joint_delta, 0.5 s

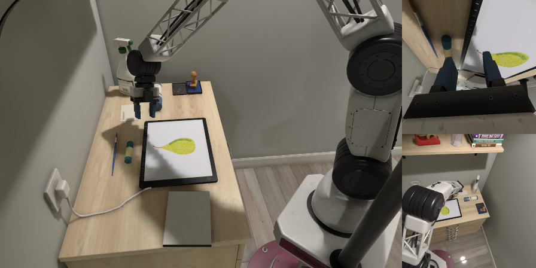R joints -13 12 22 102 27 56 17, 731 232 102, -22 33 -92, -39 -89 -23, 46. Camera 29 765 712, 49 -60 -64, -78 -63 0

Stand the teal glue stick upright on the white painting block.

R458559492464597609646500
